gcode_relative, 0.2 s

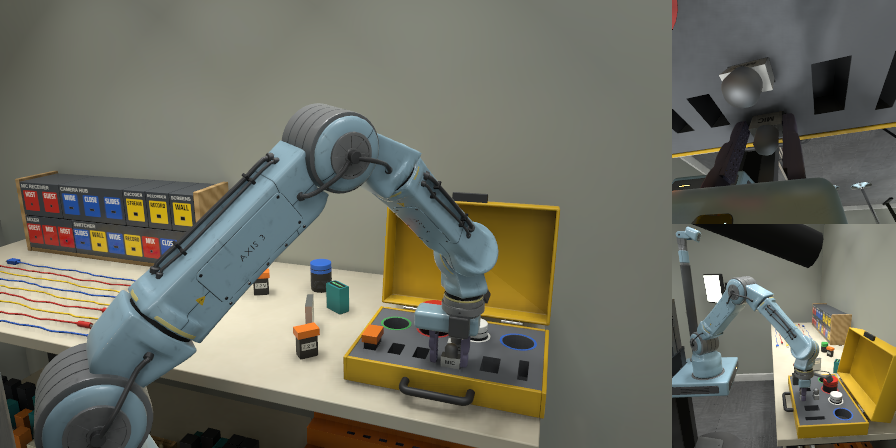R 518 -339 63, 0 0 -100, 1 -100 0, 40. Base. Camera -336 -465 544, 89 37 -27, 38 -93 -2

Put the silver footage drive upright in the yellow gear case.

G91 G1 X-0.2 Y-1.7 Z0.9 A0.0 B0.0 C0.0 S45.7
